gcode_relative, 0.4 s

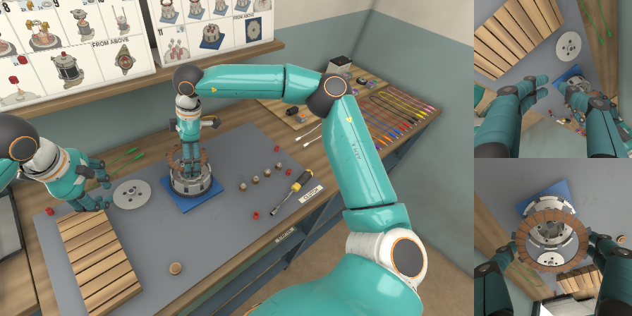R 576 -95 159, 1 7 -100, -94 33 2, 105, tips 0 -64 146, 12 59 147, -12 58 146. L 533 132 219, 16 -33 -93, 76 -56 33, 14, tips 0 16 146, 12 -15 147, -12 -15 147. Base. Camera 130 133 692, 50 -47 -73, -60 -79 9

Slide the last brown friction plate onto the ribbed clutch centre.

T1 G91 G1 X0.7 Y-6.5 Z-34.9 A-3.0 B0.7 C-1.4 S90.5
T2 G91 G1 X-14.1 Y36.2 Z-18.8 A11.9 B7.4 C24.9 S13.8
